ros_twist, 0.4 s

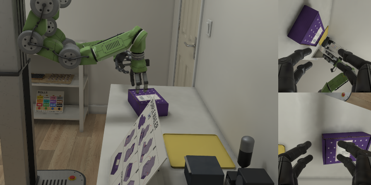R 491 -144 170, 9 15 -98, -19 97 13, 60, tips 19 -38 147, 18 38 146, -18 37 146, -18 -38 146. L 466 176 186, 40 -87 -27, 49 -4 87, 59, tips 18 38 146, 18 -38 147, -18 -38 146, -18 38 146. Base. Camera 305 -1625 689, 12 93 -34, 99 -11 5

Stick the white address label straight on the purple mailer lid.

right_twist: {linear: {x: -0.044, y: -0.102, z: 0.037}, angular: {x: -0.09, y: -0.05, z: -0.02}}
right_gripper: {position: 0.060}
right_thumb: {thumb_x: 0.000, thumb_y: 0.000, thumb_z: 0.000}
right_index: {index_x: 0.000, index_y: 0.000, index_z: 0.000}
right_middle: {middle_x: 0.000, middle_y: 0.000, middle_z: 0.000}
right_ring: {ring_x: 0.000, ring_y: 0.000, ring_z: 0.000}
left_twist: {linear: {x: 0.000, y: -0.001, z: 0.000}, angular: {x: 0.00, y: 0.00, z: 0.00}}
left_gripper: {position: 0.060}
left_thumb: {thumb_x: 0.000, thumb_y: 0.000, thumb_z: 0.000}
left_index: {index_x: 0.000, index_y: 0.000, index_z: 0.000}
left_middle: {middle_x: 0.000, middle_y: 0.000, middle_z: 0.000}
left_ring: {ring_x: 0.000, ring_y: 0.000, ring_z: 0.000}
cmd_vel: {linear: {x: 0.000, y: 0.000}, angular: {z: 0.000}}
